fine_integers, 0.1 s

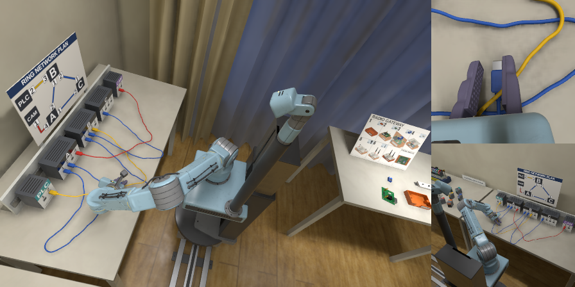R 476 184 31, -13 -80 -58, -99 16 0, 24. Base. Camera 195 690 1105, -8 -63 -77, -96 -15 22
47589,18368,3118,15012,-17544,7651,2443,0,0,0

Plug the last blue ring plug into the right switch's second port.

47609,18110,1930,15009,-17561,7637,2443,1,10,1
